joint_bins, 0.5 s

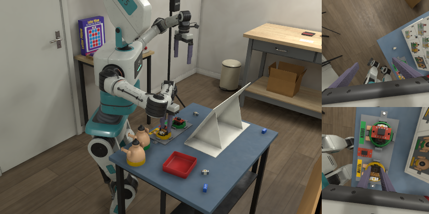R joints 86 37 -99 127 82 -82 30, 315 -109 45, -3 2 -100, 87 -49 -4, 33. L joints 123 62 -88 112 -63 112 -85, 359 289 317, 0 0 -100, 64 -77 0, 128. Torso joints 362. Base. Camera 485 -1594 979, -12 87 -47, 99 14 2

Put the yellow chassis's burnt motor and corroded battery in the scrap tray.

127 137 135 119 149 132 106 49 128 128 128 129 128 128 128 255 128 128 128 128
